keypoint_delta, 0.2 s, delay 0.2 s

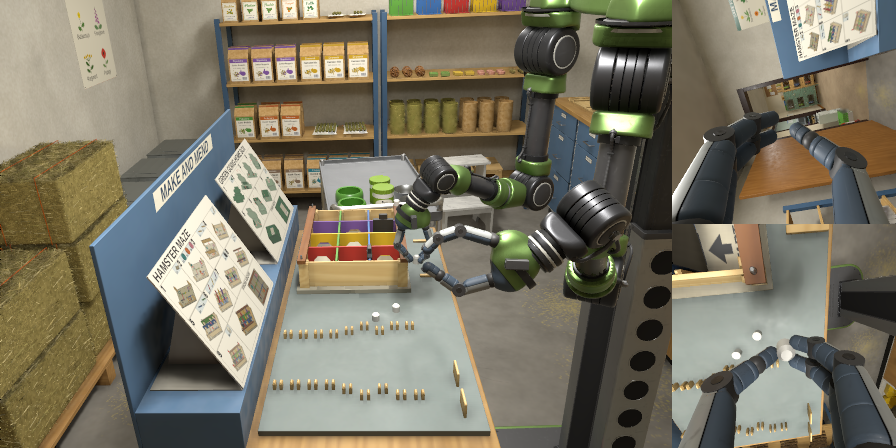R 184 682 1307, 8 100 0, 100 -8 -4, 10, tips 0 -14 145, 12 15 147, -12 12 146. L 129 389 738, -99 0 16, -5 94 -33, 12, tips 0 15 145, 12 -14 147, -12 -14 147. Base. Camera 1710, -2 40 91, 100 4 0

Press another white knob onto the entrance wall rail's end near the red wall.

R501500503510499499489500499t500507498i500492497m500497498 L501498503500505499500496502t500499500i500500500m500500500 B521424499
